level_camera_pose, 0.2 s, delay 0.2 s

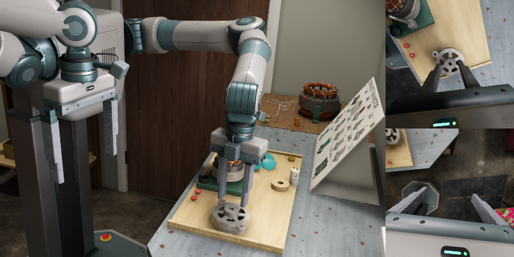R -192 372 701, 0 100 0, -54 0 -84, 128. L 121 546 866, -1 100 1, 86 1 -51, 50. Base. Camera 635, 1 39 92, 100 -4 0
R452593425500600500446500416128 L530637467499600501586501449050 B500500500

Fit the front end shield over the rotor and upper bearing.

L530640466500600500586500449050
